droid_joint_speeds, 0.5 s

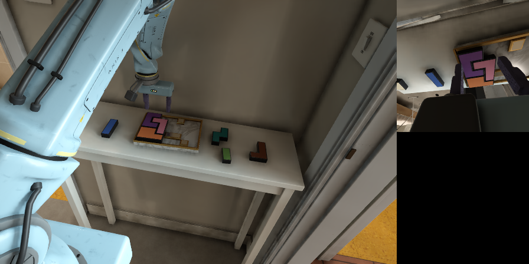R joints 22 49 32 99 -49 50 12, 596 -7 915, 0 0 -100, 4 -100 0, 58. Torso joints 568. Camera -17 -231 1351, 77 7 -64, 16 -98 9

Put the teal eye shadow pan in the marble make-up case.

[0.46, 0.00, 0.04, -0.01, -0.03, 0.03, -0.43, 0.19, 0.001]
